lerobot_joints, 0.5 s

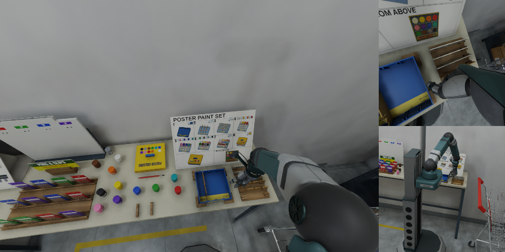R joints -69 49 95 45 44, 199 456 64, -59 -35 -73, 69 25 -68, 0, tips 47 47 118, 21 45 119, 5 40 64. Torso joints 729. Base. Head 83 52. Camera -51 248 825, 8 62 -78, 99 -12 0
{"j1.pos": -68.9, "j2.pos": 49.0, "j3.pos": 94.6, "j4.pos": 44.6, "j5.pos": 44.0, "grip.pos": 0, "thumb_x.pos": 47.0, "thumb_y.pos": 47.0, "thumb_z.pos": 118.4, "index_x.pos": 20.5, "index_y.pos": 45.1, "index_z.pos": 119.4, "middle_x.pos": 5.1, "middle_y.pos": 40.2, "middle_z.pos": 64.3, "t1.pos": 729.5, "forward.pos": 0.0, "left.pos": 0.0, "turn_left.pos": 0.0, "pan.pos": 83.0, "tilt.pos": 51.5}

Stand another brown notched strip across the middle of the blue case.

{"j1.pos": -62.8, "j2.pos": 49.3, "j3.pos": 94.2, "j4.pos": 45.8, "j5.pos": 59.0, "grip.pos": 0, "thumb_x.pos": 46.6, "thumb_y.pos": 47.0, "thumb_z.pos": 118.1, "index_x.pos": 20.0, "index_y.pos": 45.2, "index_z.pos": 119.1, "middle_x.pos": 5.1, "middle_y.pos": 40.0, "middle_z.pos": 64.5, "t1.pos": 729.5, "forward.pos": 0.0, "left.pos": 0.0, "turn_left.pos": 0.0, "pan.pos": 82.9, "tilt.pos": 51.5}
